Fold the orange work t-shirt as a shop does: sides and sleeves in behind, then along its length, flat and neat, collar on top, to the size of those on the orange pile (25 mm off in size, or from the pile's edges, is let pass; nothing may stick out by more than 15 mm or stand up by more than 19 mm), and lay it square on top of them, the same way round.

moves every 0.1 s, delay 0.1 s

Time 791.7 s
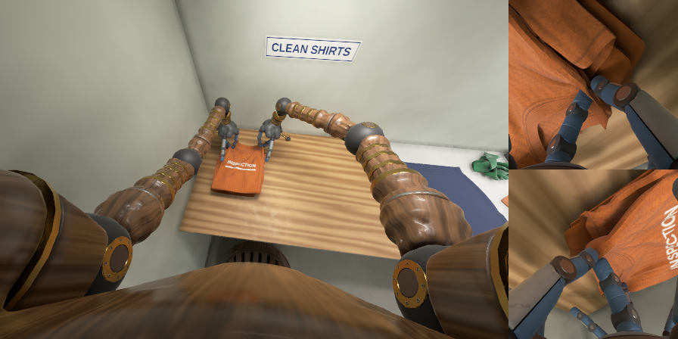C560 R513710415468594489406467489000t500495681i616500677m500513682r384500677e587607338 L461722423505598481404510525002t500509683i645500659m500488683r358500661e435635335 E505560

Lt500469479i491500507m500544468r506500505
Li491500507m500544469r506500505
Li494500504r507500505
Li498500502r505500504
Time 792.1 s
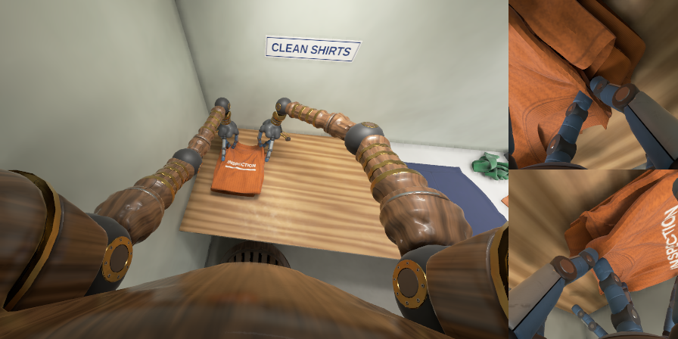C560 R513710415468594489406467489000t500495681i616500677m500513682r384500677e587607338 L461722423505598481404510525001t500508682i633500669m500488683r364500666e435635335 E505560

Lr504500503
Li501500499
Li499500501
Li496500502
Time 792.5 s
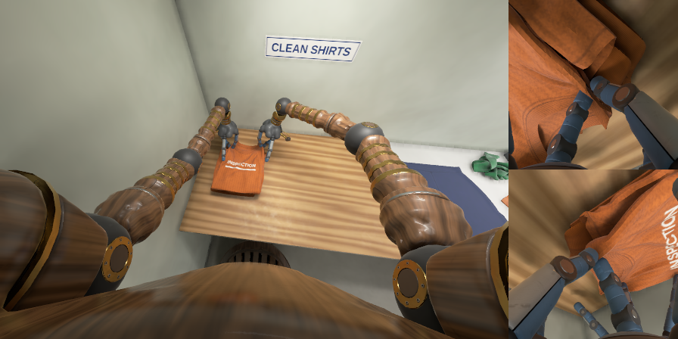C560 R513710415468594489406467489000t500495681i616500677m500513682r384500677e587607338 L461722423505598481404510525001t500509682i629500671m500489683r370500671e435635335 E505560

hold
L500498498
L500497498i496500502
L500495498t500470481i495500503m500541471
L500492497t500476486i494500503m500533479r502500501
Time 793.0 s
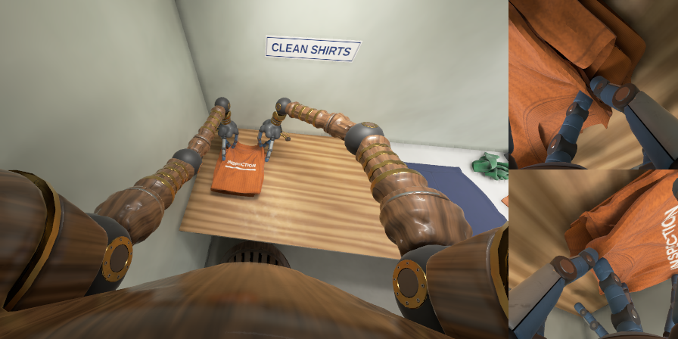C560 R513710415468594489406467489000t500495681i616500677m500513682r384500677e587607338 L461722423505598481404510525000t500509682i624500674m500489683r370500671e435636334 E505560

R500498498 L500491497t500482490i495500502m500525486
L500490498
R500498499 L500488498i497500501r502500501
R500498499 L500487498i497500501r503500502
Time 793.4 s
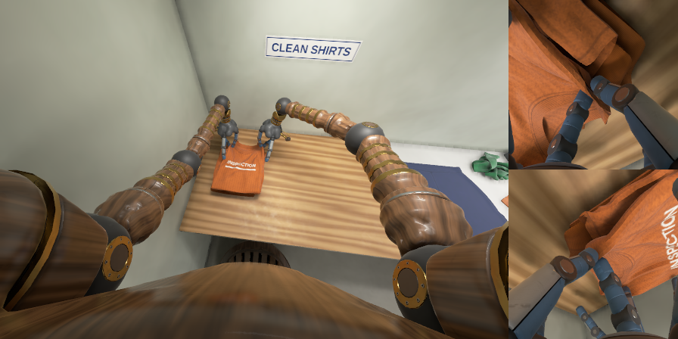C560 R513709415468594489406467489000t500495681i616500677m500513682r384500677e587607338 L461718422505598481404509525001t500509682i618500676m500489683r373500672e434637334 E505560

R500497498 L499487497500499500500
R501497498 L499486497
R501497498 L498485497501499500500r500500499
R500497498 L497485497r498500499
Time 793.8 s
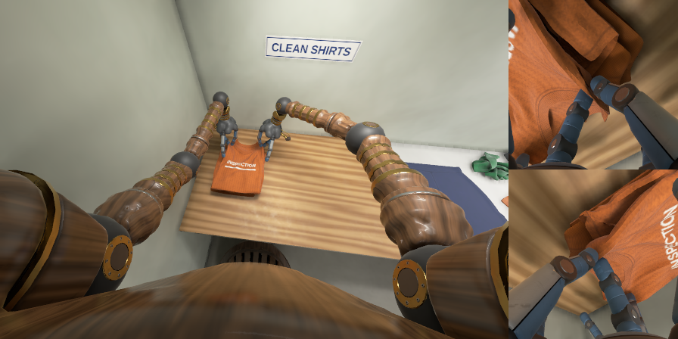C560 R513709415468594489406467489000t500495681i616500677m500513682r384500677e588606338 L460712422505598482403509524001t500509682i615500677m500489683r376500674e433638333 E505560

R500496498 L496488497501499499500t500480489m500527484r500500499
L495490498t500482490m500525486r502500501
R500497499 L494492497500499500500r501500500
L495493498501498500500r504500502
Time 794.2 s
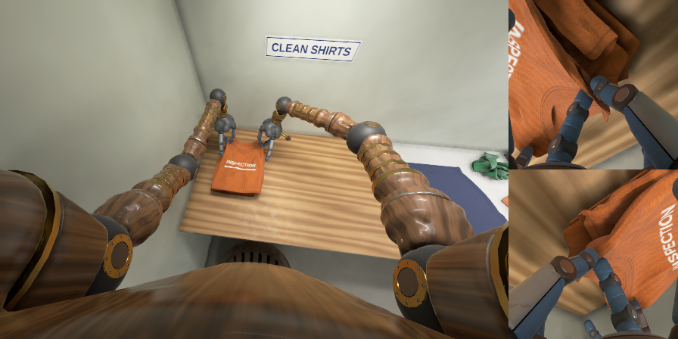C560 R513708414468594489406467489000t500495681i616500677m500513682r384500677e588606338 L458707422506598483403510523001t500509682i615500677m500489683r376500674e430639331 E505560

R500498498 L495495498
R500498498 L495496497500499500500r504500502
L495497498t500481490r503500501
R501498499 L496497499500499500500
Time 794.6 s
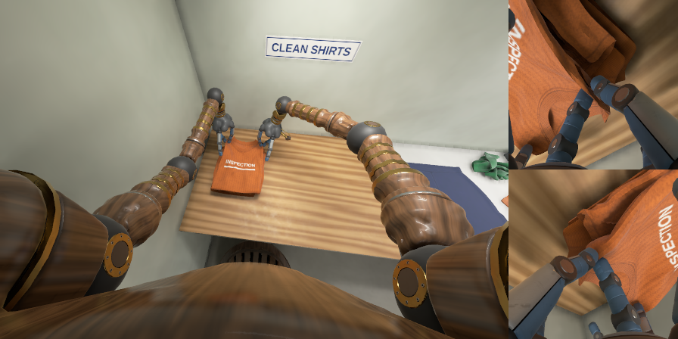C560 R513707414468594489406467489000t500495681i616500677m500513682r384500677e588606338 L456706421507598484403510521001t500509683i615500677m500489683r380500676e429641329 E505560

Lr503500501
Lr503500501
hold
hold
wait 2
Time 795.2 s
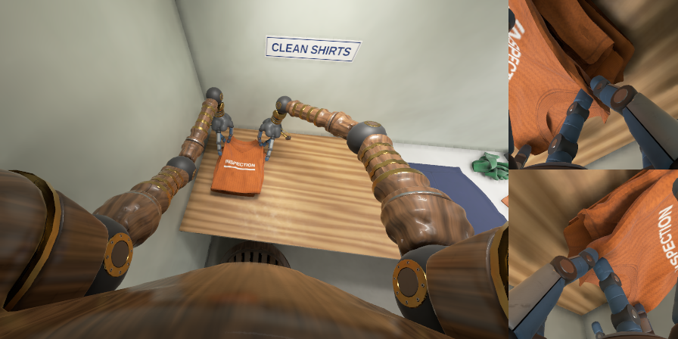C560 R513707415468594489406467489000t500495681i616500677m500513682r384500677e588606338 L455705421507598484403510520001t500509683i615500677m500489683r384500677e428641329 E505560

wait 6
L499499498
R500500498 L499500498
R500501498 L498501499
R501501499 L497501500
R501501499 L497502500501500499500
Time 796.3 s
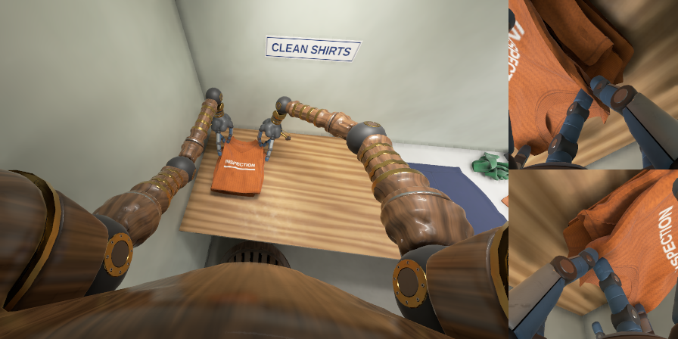C560 R513708414468594489406467489000t500495681i616500677m500513682r384500677e588606338 L455706421507598484403510520001t500509683i615500677m500489683r384500677e428641329 E505560

R500502499 L497503499
R500503499 L497504498500500499500
R501504499 L497504499500500498500
R501505500 L497506500499500497500
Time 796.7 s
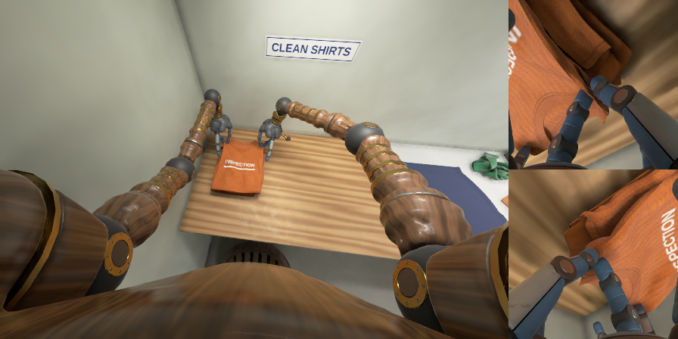C560 R514709415468594489406467489000t500495681i616500677m500513682r384500677e587607338 L453708421509598484403512520001t500509683i615500677m500489683r385500677e428641329 E505560

R501506500e488502502 L498507500499500497500
R502508500e488502502 L499508500499501496500
R503508500 L499510499499501496500
R502508499 L500510499499501496500
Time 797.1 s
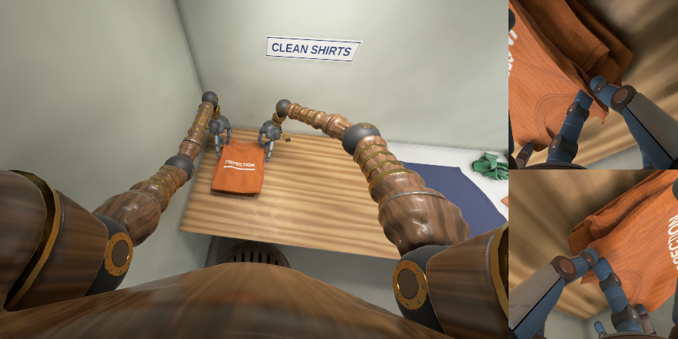C560 R514713415468594489406467489000t500495681i616500677m500513682r384500677e585607338 L453712422514597482404518521001t500509683i615500677m500489683r385500677e427640330 E505560

R501508499 L501509499499501496500
R502508500 L501508500499501496500
R502507500 L500508500500501497500
R502506500 L500507499500501498500
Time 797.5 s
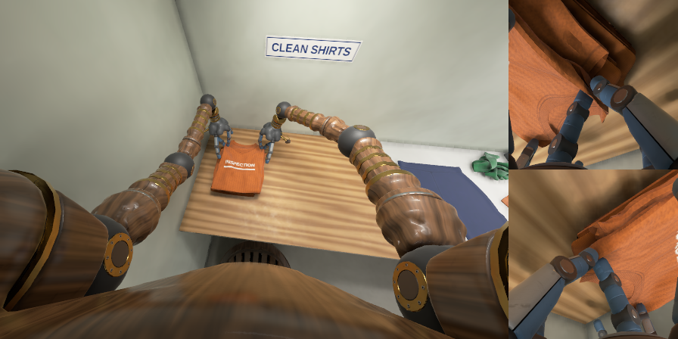C560 R515717416468594489406467489000t500495681i616500677m500513682r384500677e583610337 L453716422520596480405524522001t500509683i615500677m500488683r384500677e427638332 E505560

R501506499 L501507499500500498500
R501505499 L501505499500500498500
R500504498 L500504498499501498500
R501503498 L500503499
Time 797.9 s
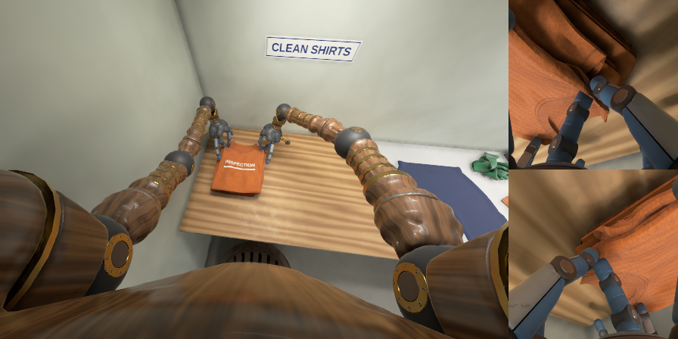C560 R515720416468594489406467489000t500495681i616500677m500513682r384500677e580611337 L453720423523595479406527522001t500509683i615500677m500488683r385500677e428636333 E505560

R501502499 L500502499500500499500
hold
L500499498
hold
